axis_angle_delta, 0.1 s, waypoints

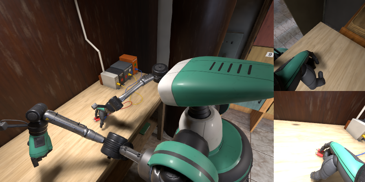R 602 81 34, 19 39 -90, 89 -45 0, 54, tips 15 0 124, 15 94 125, 7 43 74, -10 40 66, -22 39 60. L 638 407 123, 58 17 -79, 77 -44 47, 15, tips 17 -26 107, 17 -68 108, 6 -43 74, -10 -40 66, -21 -39 60. Base. Camera 66 412 678, 46 -65 -61, -84 -53 -6

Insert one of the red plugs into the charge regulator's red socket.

right position: 0.2 -0.1 -1.2; rotation: -0.51 0.51 0.69 0.6; gripper: 5.4; thumb: 0.1 0.0 0.0; index: 0.0 0.0 0.0; middle: 0.0 0.0 0.0; ring: 0.0 0.0 0.0; little: 0.0 0.0 0.0
left position: 0.0 0.0 -0.1; rotation: -0.69 -0.16 -0.71 0.6; gripper: 1.4; thumb: 0.0 0.0 0.0; middle: 0.0 0.0 0.0; ring: 0.0 0.0 -0.1; little: 0.0 0.0 0.0
base: 0.0 0.0 0.0
